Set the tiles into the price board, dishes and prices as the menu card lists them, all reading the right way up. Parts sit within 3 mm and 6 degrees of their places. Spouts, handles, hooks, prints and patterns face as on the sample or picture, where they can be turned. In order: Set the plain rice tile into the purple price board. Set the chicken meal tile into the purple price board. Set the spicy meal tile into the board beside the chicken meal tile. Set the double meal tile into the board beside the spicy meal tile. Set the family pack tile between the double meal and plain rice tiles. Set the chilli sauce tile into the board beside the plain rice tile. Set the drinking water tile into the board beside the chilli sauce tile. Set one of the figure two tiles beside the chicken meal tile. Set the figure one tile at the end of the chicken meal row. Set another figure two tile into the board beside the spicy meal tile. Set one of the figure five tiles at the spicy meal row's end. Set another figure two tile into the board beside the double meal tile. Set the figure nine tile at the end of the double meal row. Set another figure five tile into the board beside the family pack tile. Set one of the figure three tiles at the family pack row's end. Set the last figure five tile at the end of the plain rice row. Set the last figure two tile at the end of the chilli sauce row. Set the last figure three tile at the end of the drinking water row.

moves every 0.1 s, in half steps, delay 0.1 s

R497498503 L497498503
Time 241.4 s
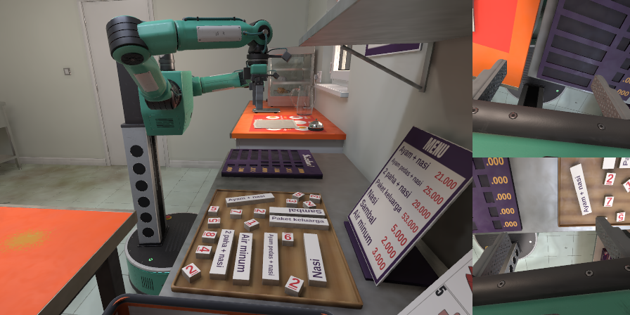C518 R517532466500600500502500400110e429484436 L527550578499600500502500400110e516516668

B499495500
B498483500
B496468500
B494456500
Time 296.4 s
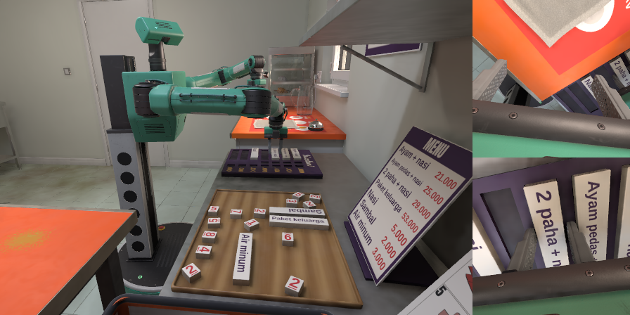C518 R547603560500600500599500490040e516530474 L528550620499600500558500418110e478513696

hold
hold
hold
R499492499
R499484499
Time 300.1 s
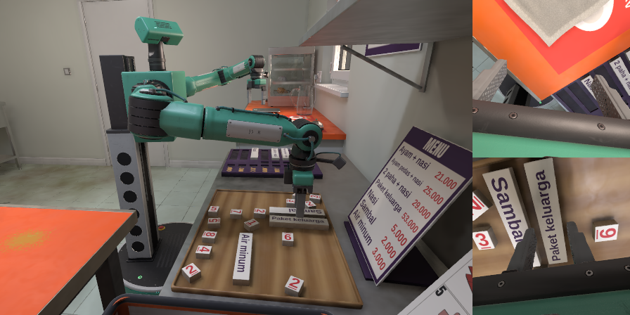C518 R542597407501600501485501401040e450527400 L528550620499600500558501418110e478513696

hold
hold
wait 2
R497496506
hold
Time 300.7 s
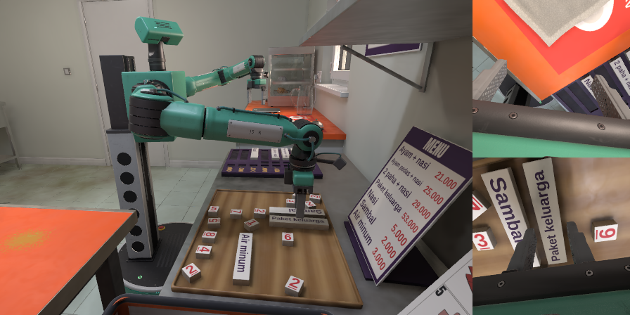C518 R542597407500600501485501401040e450527400 L528550620499600500558501418110e478513696

R498496504
hold
hold
R499510501
R497522503
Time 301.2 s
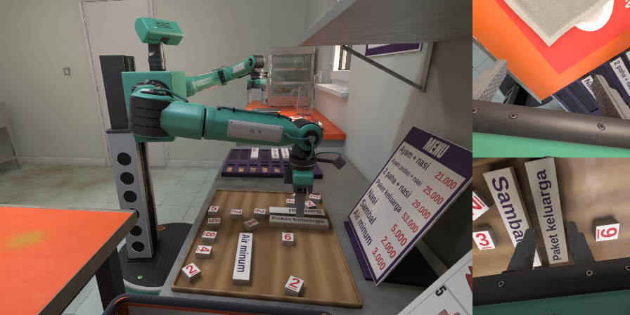C518 R542597407500600501485501401040e450527400 L527550620499600500558501418110e478513696

R497528503
R499526501
R497520500
R499514501
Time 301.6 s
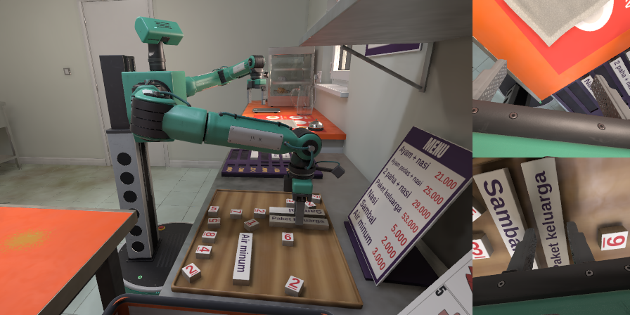C518 R542604407500600501485501401040e451528400 L528550620499600500558501418110e478513696

R499506501
R499502501
hold
R497498503500500500460
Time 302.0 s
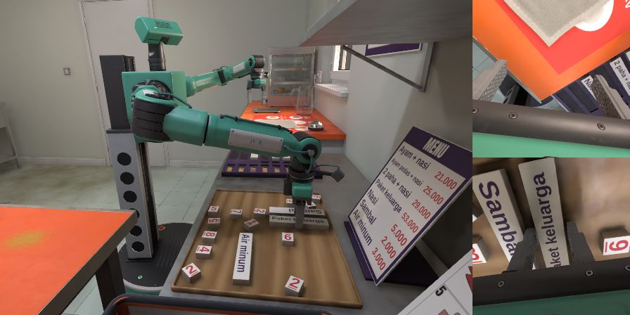C518 R542605407500600501485501401040e451529400 L527550620499600500558501418110e478513696

hold
hold
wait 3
R499488501
R499476501
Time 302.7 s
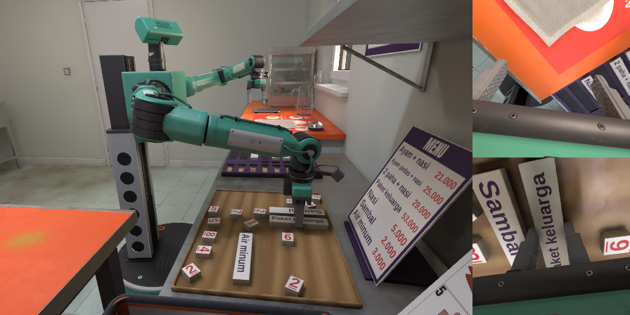C518 R542604407500600501485501401033e451529400 L528550620499600500558501418110e478513696

R499464501
R498456507
R498454521500504500500
R496458540500508500500
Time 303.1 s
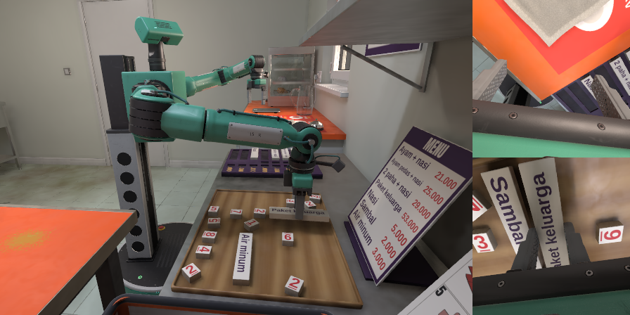C518 R542596409500600501484501401033e450527400 L527549620499600500558501418110e478513696

R495472571500516500500e510488505
R493486597500524500500e518488508
R493494617500532500500
R492496629500538500500
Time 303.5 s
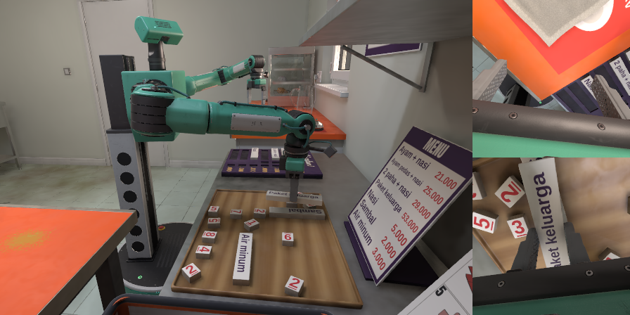C518 R541593428500600500467500405033e452525401 L527550620499600500558501418110e478513696

R492496631500540500500
R491498633500540500500e552496523
R492498631501538499500e560494529
R491496630501538499500e566494534
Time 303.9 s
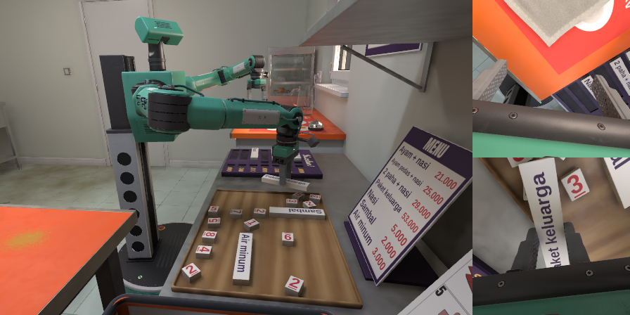C518 R540593457501600500441500419033e463525405 L528549620499600500558501418110e478513696

R491498630500540500500e572496542
R491498630500540500500e575494547
R492498631501540499500e576496554
R492496631501540499500e580496562 Le501500499
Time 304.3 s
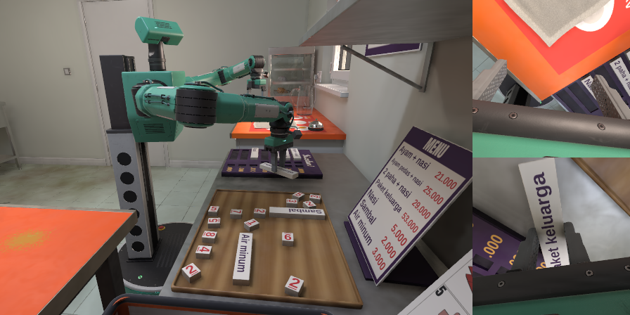C518 R538593485501600500420500440033e478523415 L528550620499600500558500418110e478514696

R491496630501540501500e581496572
R491496630503540500500
R489500628501538499500
R491498630501538499500
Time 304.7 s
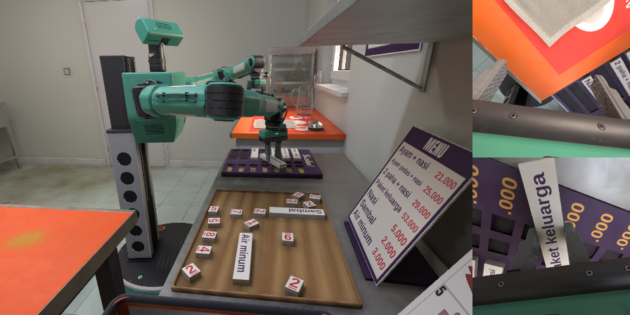C518 R536593513500600500406500466033e495523431 L528550620499600500558501418110e478514696

R491500630500540500500e571498601
R492502629500540500500
R492506623501538499500
R490510614501534499500e545496603
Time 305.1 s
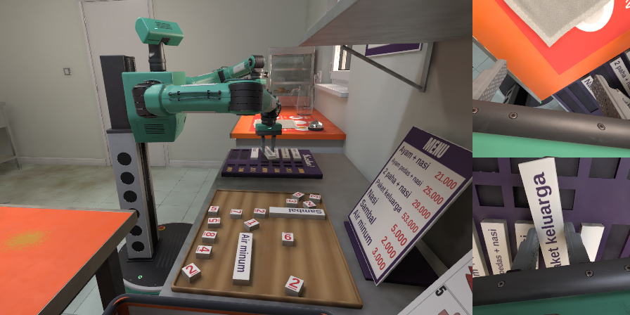C518 R535594541500600500400500494033e509524453 L528550620499600500558500418110e478513696

R488508586503522500500e528416597
R493504545501514499500e506346594
R498500524501510499500e489342596
R502500514500508500500e484388584
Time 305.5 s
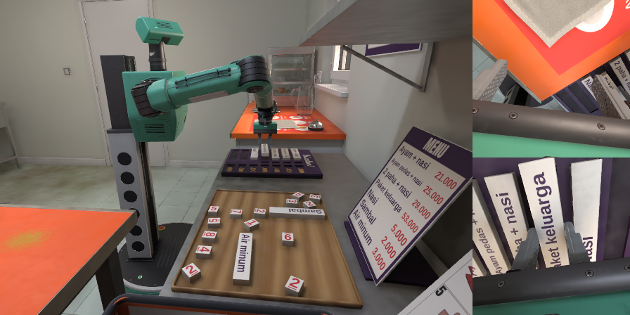C518 R533596555500600500400500508033e511498475 L527550620499600500558500418110e478513696

R504500507500506500500e490446551
R501502501
hold
R499498499
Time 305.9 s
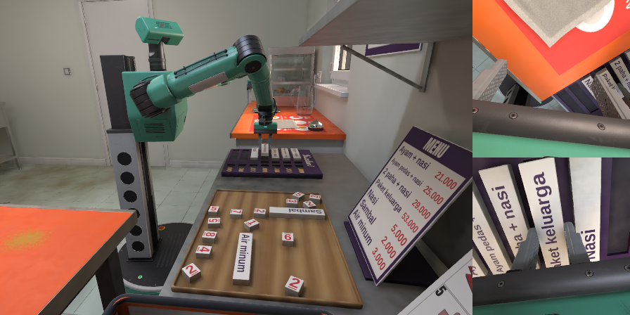C518 R534597556500600500401499510033e510491481 L528550620499600500558500418110e478513696

hold
hold
hold
hold
R497500494
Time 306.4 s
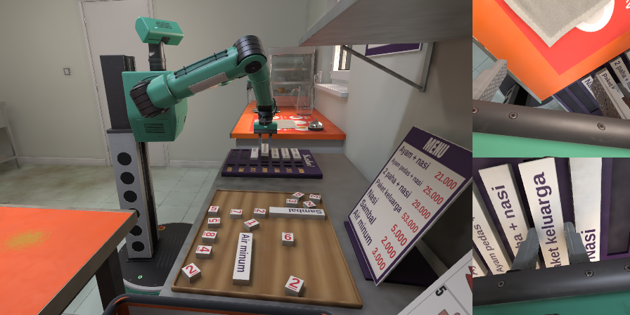C518 R534596556500600500401500510033e510491481 L527550620499600500558500418110e478513696

hold
R499498496
hold
hold
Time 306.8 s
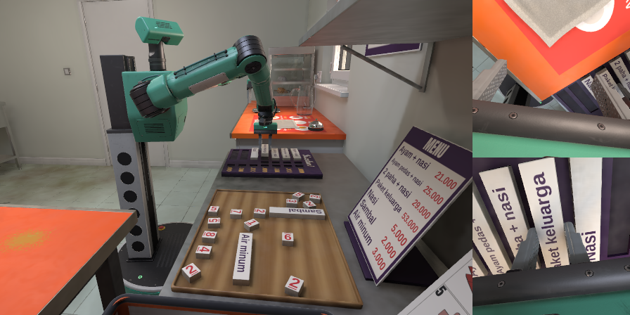C518 R534597556500600500401500510033e510491481 L527550620499600500558500418110e478513696

R499508499
R496518498501500499500
R496520498
R497516497
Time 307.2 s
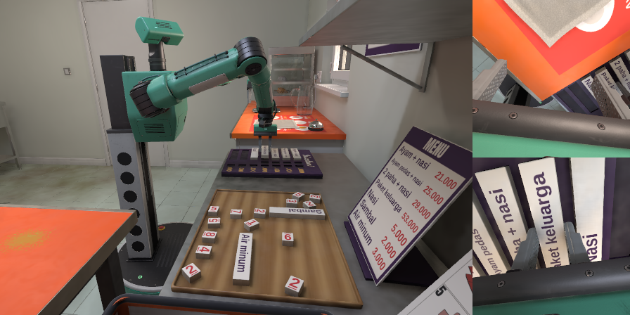C518 R534600556500600501401500510033e511493481 L528550620499600500558500418110e478513696

R499514499e504508510
R499510499e503504511
hold
hold
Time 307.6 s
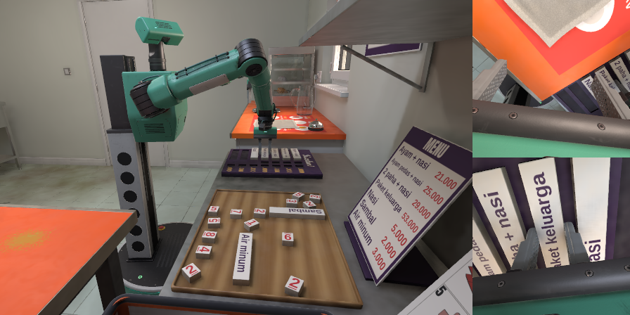C518 R534602556500600501401500510033e511493483 L527550620499600500558500418110e478513696

R497500497500500500510
R497500497500500500507
hold
hold
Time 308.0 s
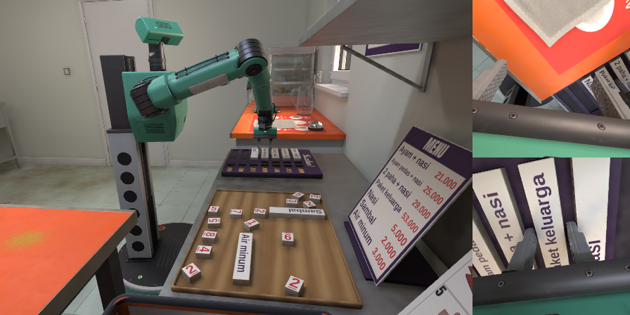C518 R534602556500600501401500510040e511494483 L527550620499600500558500418110e478513696

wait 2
R499492499
R499484499
R499474499
R497470494
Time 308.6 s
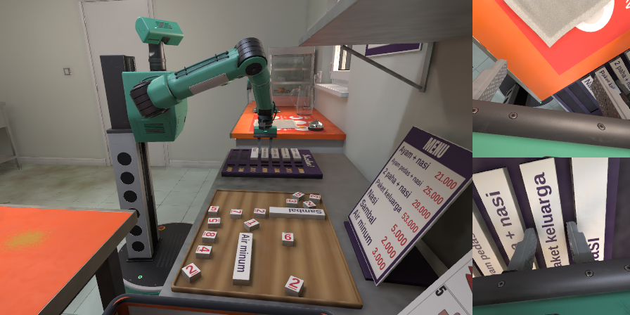C518 R534600556500600500401500510040e511493482 L528550620499600500558500418110e478513696

R499468479500498500500
R501472458500492500506
R503482428500482500500
R506490401500472500500e478500416
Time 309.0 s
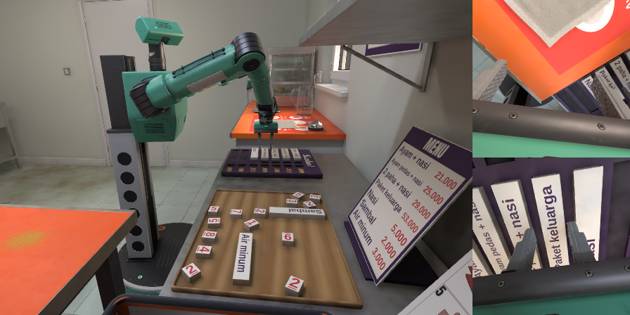C518 R534594550500600501400500506046e509490477 L527550620499600500558500418110e478513696

R506496381500464500500e470506399
R506498373500458500500e464534377
R506500367500456500500e457564364
R508500366500456500500e447564371
